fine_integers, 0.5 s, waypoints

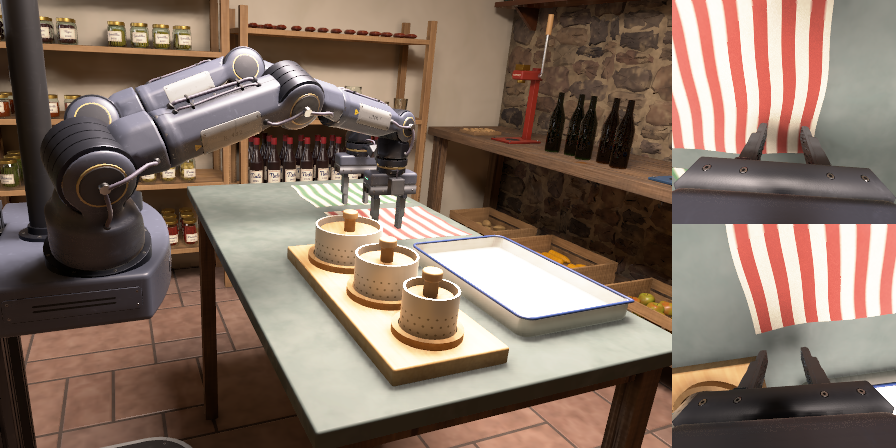R 656 -14 56, 0 0 -100, 100 -7 0, 47. L 673 199 55, 0 0 -100, -100 7 0, 47. Base. Camera 101 -1029 417, 37 88 -31, 93 -38 5
65623,-1449,5574,-23004,-21365,-14,4696,67322,19929,5504,-21433,22963,85,4683,0,0,0

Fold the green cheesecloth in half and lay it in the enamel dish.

65698,-1263,5574,-23011,-21324,62,4696,67446,20061,5388,-21491,22949,92,4683,3879,11377,204
